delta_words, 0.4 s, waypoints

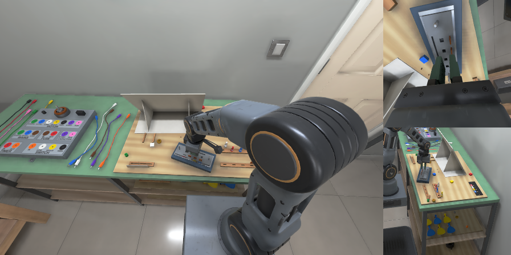R 17 562 332, 0 100 0, -34 0 -94, 13. Base. Head 2 50. Camera 661, 0 77 64, 100 0 0

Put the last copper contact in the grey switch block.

R right 145 down 8 near 11 tipnear 1 ccw 10 B500500500
